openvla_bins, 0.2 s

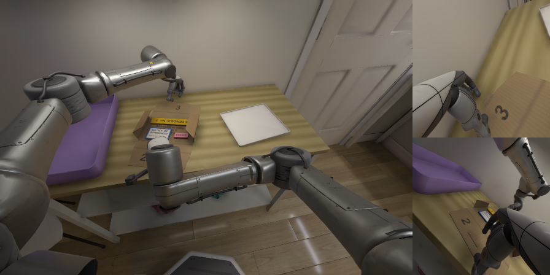R -162 84 597, -6 53 84, -38 -79 47, 31, tips 14 18 123, 16 83 124, 7 47 81, -11 43 72. L -150 -193 840, -8 77 63, -48 53 -70, 27, tips 15 -21 122, 17 -81 124, 6 -47 80, -11 -44 71. Base. Head 7 48. Camera 528, 0 -66 -75

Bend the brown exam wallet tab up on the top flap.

128 128 128 128 128 128 76 128 128 128 128 128 128 128 128 128 128 128 128 128 128 128 128 128 128 66 128 128 128 128 128 128 128 128 128 128 128 128 128 128 128 128 128
